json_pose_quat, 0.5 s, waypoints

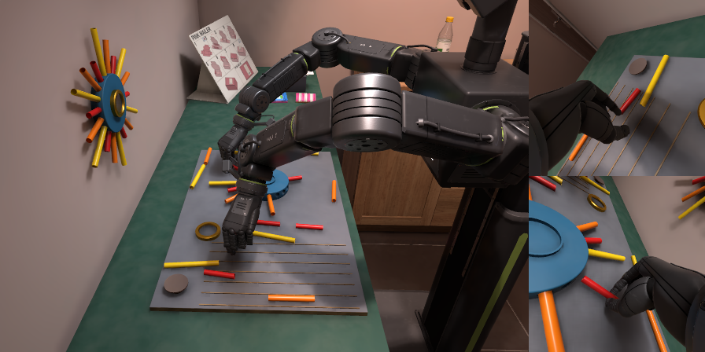R 591 -165 33, 0 0 -100, 69 72 0, 1, tips 13 29 104, 14 47 105, 5 38 56, -9 35 50, -18 34 46. L 551 204 63, -1 -1 -100, -39 -92 1, 10, tips 12 -24 104, 13 -56 105, 5 -36 62, -8 -34 55, -18 -33 50. Base. Camera 480 808 635, 2 -84 -55, -100 -2 0
{"right": {"position": [0.591, -0.165, 0.033], "rotation": [0.000, 0.374, 0.927, -0.001], "gripper": 0.001, "thumb": [0.013, 0.029, 0.104], "index": [0.014, 0.047, 0.105], "middle": [0.005, 0.038, 0.056], "ring": [-0.009, 0.035, 0.050], "little": [-0.018, 0.034, 0.046]}, "left": {"position": [0.551, 0.204, 0.063], "rotation": [0.003, 0.980, -0.198, -0.004], "gripper": 0.010, "thumb": [0.012, -0.024, 0.104], "index": [0.013, -0.056, 0.105], "middle": [0.005, -0.036, 0.062], "ring": [-0.008, -0.034, 0.055], "little": [-0.018, -0.033, 0.050]}, "base": [0.000, 0.000, 0.000]}

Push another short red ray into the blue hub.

{"right": {"gripper": 0.000, "thumb": [0.015, 0.035, 0.103], "index": [0.015, 0.043, 0.103], "little": [-0.018, 0.035, 0.045]}, "left": {"position": [0.566, 0.247, 0.045], "rotation": [0.000, 0.997, -0.082, 0.000], "thumb": [0.012, -0.023, 0.105], "middle": [0.005, -0.036, 0.063], "ring": [-0.008, -0.033, 0.055]}}
